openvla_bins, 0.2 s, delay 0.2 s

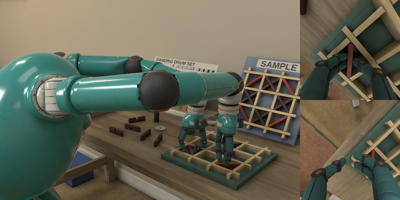R 231 180 977, -1 96 27, -3 -27 96, 18, tips 0 -18 146, 12 17 146, -12 17 146. L 151 185 1172, -8 95 29, 100 6 6, 10, tips 0 14 145, 12 -13 147, -12 -13 146. Base. Camera 1320, 0 -96 -28

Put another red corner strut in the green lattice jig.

127 128 130 128 128 128 43 128 126 128 128 131 128 128 130 128 126 104 126 128 126 128 31 128 128 128 128 128 128 128 128 128 128 128 128
